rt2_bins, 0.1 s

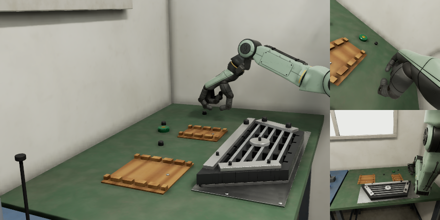R 649 -219 44, -1 1 -100, 99 -13 -1, 14, tips 22 33 129, 23 80 131, 8 52 89, -13 48 80. Base. Camera 387 1175 417, 31 -92 -25, -95 -31 -4

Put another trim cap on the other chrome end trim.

0 139 111 125 128 128 128 224 128 128 128 128 128 128 128 128 128 128 128 128 128 128 128
